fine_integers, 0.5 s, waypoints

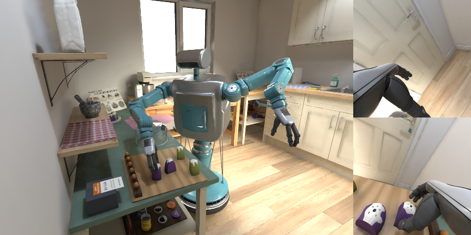R 633 23 75, -12 21 -97, 87 49 -1, 60, tips 15 10 125, 24 84 126, 6 84 125. L 349 530 210, 0 0 -100, -73 -68 0, 96, tips 15 12 123, 21 -106 124, 4 -106 125. Base. Camera 1237 510 556, -82 -49 -30, -51 86 -2
63263,2268,7481,-14720,-25273,-1714,5968,1485,959,12486,2376,8404,12578,602,8450,12548,34931,53038,21015,28812,-12515,-36,9600,1523,1201,12309,2117,-10567,12423,411,-10621,12529,0,0,0

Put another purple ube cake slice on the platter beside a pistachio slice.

63278,2288,5098,-14729,-25285,-1742,4637,1493,1497,12486,2374,7591,12578,598,7539,12554,34931,53056,21042,28813,-12514,-35,9600,1523,1201,12309,2117,-10567,12423,411,-10621,12529,0,0,0
